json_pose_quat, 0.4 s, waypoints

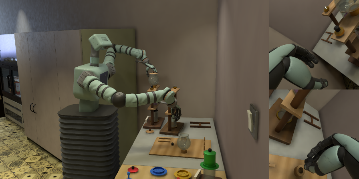R 630 -186 153, 0 1 -100, 56 83 1, 9, tips 12 27 105, 18 49 105, 4 47 105. L 397 360 345, -1 0 -100, -97 25 1, 38, tips 13 -14 105, 18 -64 105, 3 -64 105. Base. Camera 736 -1928 697, -20 96 -20, 98 20 -3
{"right": {"position": [0.630, -0.186, 0.153], "rotation": [0.000, 0.295, 0.955, 0.003], "gripper": 0.009, "thumb": [0.012, 0.027, 0.105], "index": [0.018, 0.049, 0.105], "middle": [0.004, 0.047, 0.105]}, "left": {"position": [0.397, 0.360, 0.345], "rotation": [0.003, 0.612, -0.791, -0.001], "gripper": 0.038, "thumb": [0.013, -0.014, 0.105], "index": [0.018, -0.064, 0.105], "middle": [0.003, -0.064, 0.105]}, "base": [0.000, 0.000, 0.000]}

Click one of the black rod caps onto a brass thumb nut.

{"right": {"position": [0.648, -0.076, 0.275], "rotation": [-0.001, 0.335, 0.942, 0.010], "gripper": 0.000, "thumb": [0.012, 0.033, 0.103], "index": [0.018, 0.045, 0.104], "middle": [0.004, 0.046, 0.104]}, "left": {"position": [0.397, 0.360, 0.344], "middle": [0.003, -0.063, 0.105]}}
